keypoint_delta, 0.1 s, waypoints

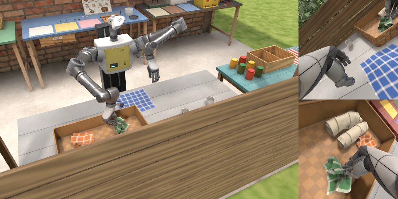R -227 1092 1117, 33 91 27, -70 42 -57, 0, tips 17 42 135, 26 53 135, 9 54 136, -11 51 131. L 23 990 1499, 0 100 0, -42 0 91, 49, tips 13 -18 134, 25 -84 136, 7 -84 135, -11 -84 131. Base. Camera 1188, 0 62 78, 100 0 0

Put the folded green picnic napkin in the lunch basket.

R500500500504500501497503496t505540480i493479490m497489494r500500500 L500500501500500499501500499t500500500i500500500m500501500r500500500 B500500500
